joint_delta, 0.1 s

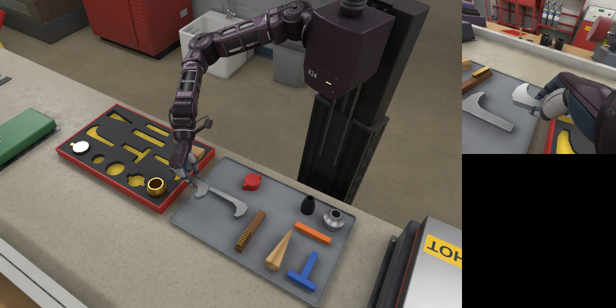R joints 66 42 -82 89 76 -33 34, 562 -52 81, -11 48 -87, 94 33 7, 6, tips 12 26 105, 13 52 106, 6 37 56, -8 35 50, -18 34 45. Torso joints 741. Base. Camera 861 504 849, -42 -54 -73, -78 62 0

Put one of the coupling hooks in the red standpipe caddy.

R484569518495603518358494t501507498i501493498m500500500r500500500l500500500 B500500500
